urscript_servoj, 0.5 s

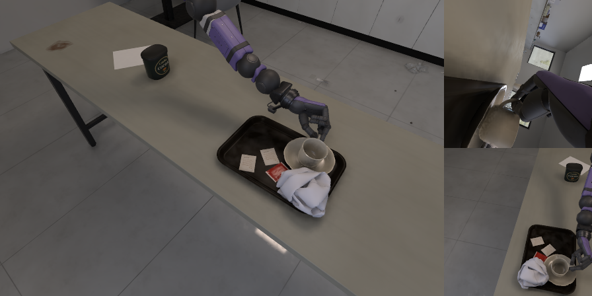R joints 8 28 42 -8 2 -77, 719 -87 857, 72 -58 -38, 63 77 3, 0, tips 17 45 120, 24 51 120, 6 48 121, -8 29 64, -17 31 57. Torso joints 354. Base. Camera 840 -666 1449, -42 48 -77, 76 65 -1
servoj([0.1433, 0.4965, 0.7409, -0.1400, 0.0434, -1.3520])
rq_move(255)
set_thumb([0.017, 0.045, 0.120])
set_index([0.024, 0.051, 0.120])
set_middle([0.006, 0.048, 0.121])
set_ring([-0.008, 0.029, 0.064])
set_little([-0.017, 0.031, 0.057])
set_torso([0.354])
set_base([0.000, 0.000, 0.0000])

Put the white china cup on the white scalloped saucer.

servoj([0.1359, 0.4789, 0.7478, -0.1329, 0.0528, -1.3511])
rq_move(254)
set_thumb([0.017, 0.058, 0.114])
set_index([0.021, 0.043, 0.116])
set_middle([0.005, 0.043, 0.118])
set_ring([-0.008, 0.029, 0.063])
set_little([-0.016, 0.031, 0.058])
set_base([0.000, 0.000, -0.0001])
